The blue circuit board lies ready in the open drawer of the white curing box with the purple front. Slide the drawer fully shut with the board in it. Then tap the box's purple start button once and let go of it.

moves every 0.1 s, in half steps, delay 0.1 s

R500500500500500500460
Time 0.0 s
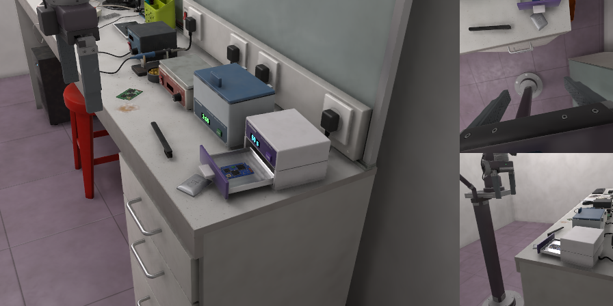C533 R444590434500600500552500415110e405475445

R504502502499500497460
R508504502500498496460
R519510502498496490500
R530518506498494486500
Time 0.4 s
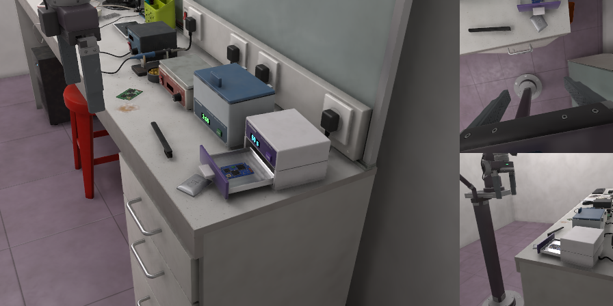C533 R445591434502600500553499415100e405475445

R545530508497494479460
R556542509500494473460
R561552512503494470460
R565558512506496470460
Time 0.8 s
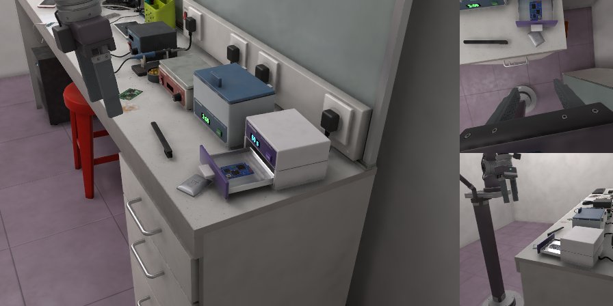C533 R454597436517599499555490417064e410478446

R565562512510500471460
R563564513516502472468
R561568512520506472500
R558570513524508474500
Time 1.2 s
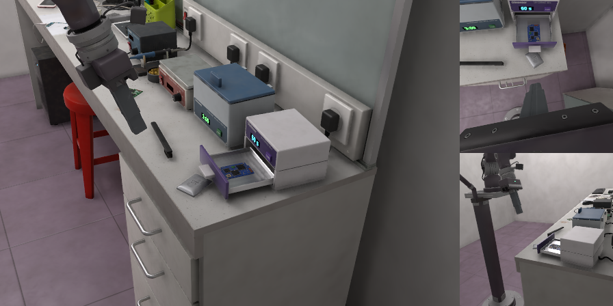C533 R467610438535594507553486416000e425486443

R554572513527510473500
R549568513528512474500
R539560510527512477500
R531552509524510483500
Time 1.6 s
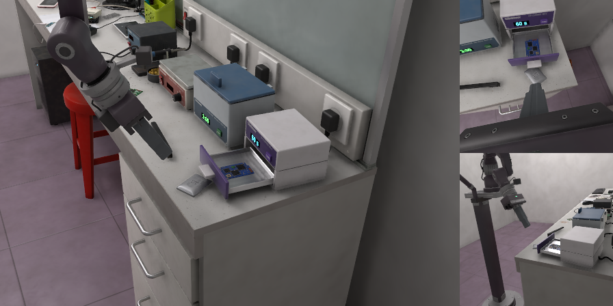C533 R477624441551584519545493411000e440503428

R522540506520508487500
R513526504513506491500
R505514503507504495500
hold
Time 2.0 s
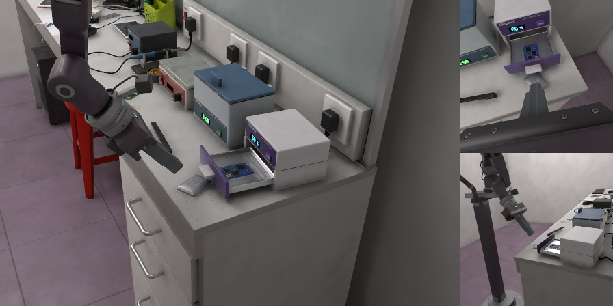C533 R481631442558577525540500409000e446517418

hold
hold
R504508502
R512518503
R524530510
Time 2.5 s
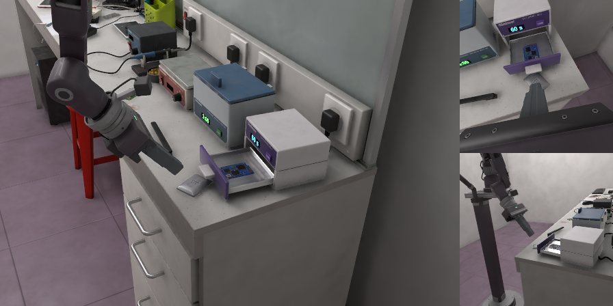C533 R481631442559577526540500408000e447519417

R535536515
R542528518
R542512518
R548502521
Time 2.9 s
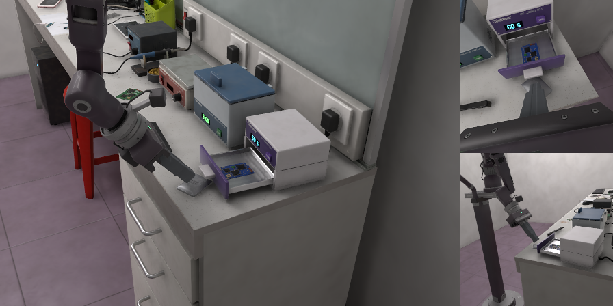C533 R487638445559577526540500408000e450525420

R551500523
R559500524
R561500525
R563502526
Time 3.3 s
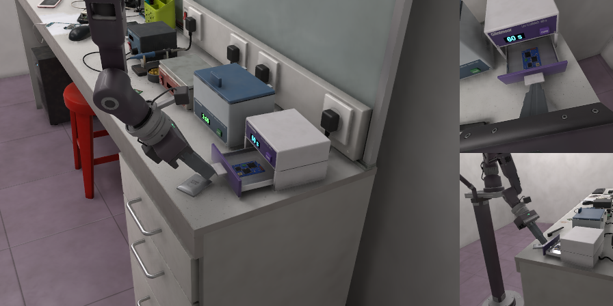C533 R497638449559577526540500408000e452525425

R558502526
R549500519
R535498515
R524500510
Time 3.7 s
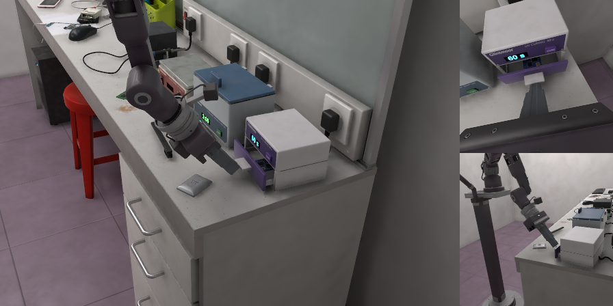C533 R509639454559577526540500408000e454527431

R516500508
R512500503
hold
hold
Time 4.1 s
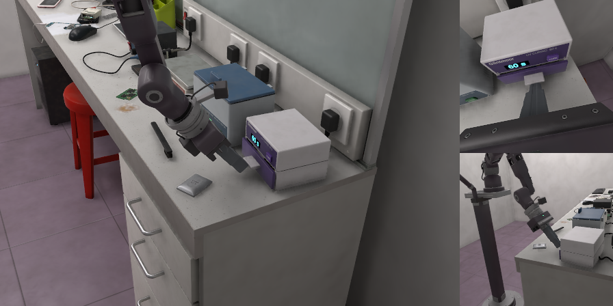C533 R512639455559577526540500408000e454528433

hold
R499494493
R497486483
R502474468
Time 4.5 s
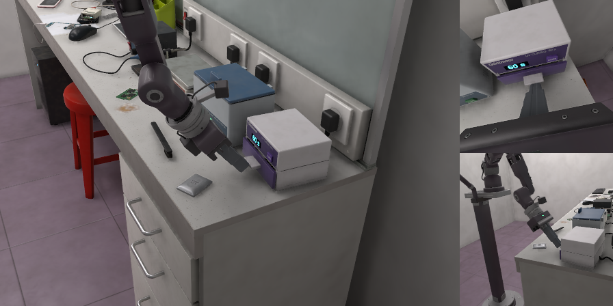C533 R512638454559577526540500408000e454528433

R515466460
R533466465
R543472476
R540482491
